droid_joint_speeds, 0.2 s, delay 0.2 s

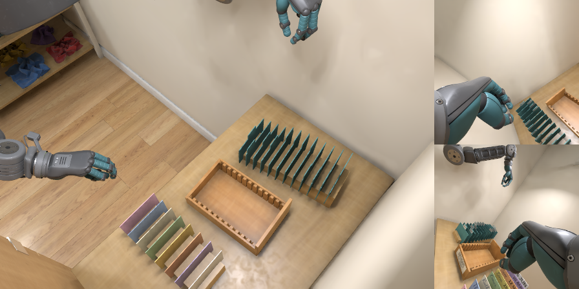R joints -41 18 5 127 77 -41 -69, 332 -177 300, 36 35 -86, 61 61 50, 10, tips 15 34 124, 24 59 125, 6 59 126, -10 40 66. L joints 27 29 -5 123 29 -107 19, 519 286 547, 0 0 -100, -100 0 0, 9, tips 15 -35 124, 24 -59 126, 6 -59 125, -10 -40 66. Torso joints 748. Base. Camera 834 -221 1063, -40 33 -86, 71 70 -7

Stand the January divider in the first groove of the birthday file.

[0.00, 0.00, 0.00, 0.00, 0.00, 0.00, 0.00, 0.90, 0.000, 0.000, 0.000, 0.000, 0.000, 0.000, 0.000, 0.000, 0.000, 0.000, 0.000, 0.000, -0.48, -0.14, 0.05, -0.23, -0.30, 0.66, -0.04, 0.91, 0.000, 0.000, 0.000, 0.000, 0.000, 0.000, 0.000, 0.000, 0.000, 0.000, 0.000, 0.000, 0.001, 0.000, 0.000, 0.00]
